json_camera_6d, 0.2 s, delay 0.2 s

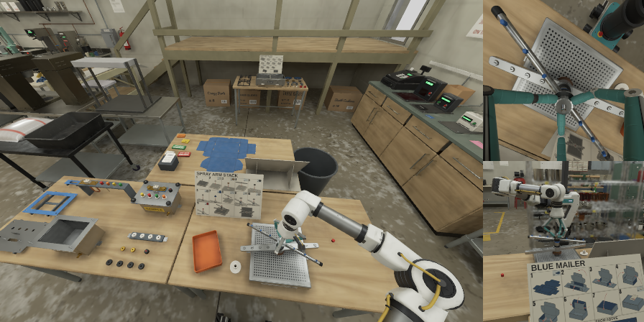R 194 399 780, 0 73 68, -100 -5 6, 25, tips 0 -17 165, 13 13 166, -19 6 166. Base. Camera 981, -1 -73 -68
{"arm": {"position": [0.194, 0.399, 0.780], "rotation": [-0.084, 0.682, -0.726, -0.996, -0.054, 0.064], "gripper": 0.025, "thumb": [0.000, -0.017, 0.165], "index": [0.013, 0.013, 0.166], "middle": [-0.019, 0.006, 0.166]}, "base": [0.000, 0.000, 0.000]}

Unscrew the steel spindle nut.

{"arm": {"position": [0.194, 0.399, 0.779], "rotation": [0.310, 0.648, -0.696, -0.951, 0.219, -0.220], "gripper": 0.009, "thumb": [0.000, -0.001, 0.157], "index": [-0.002, -0.005, 0.154], "middle": [0.006, 0.001, 0.153]}, "base": [0.000, 0.000, 0.000]}
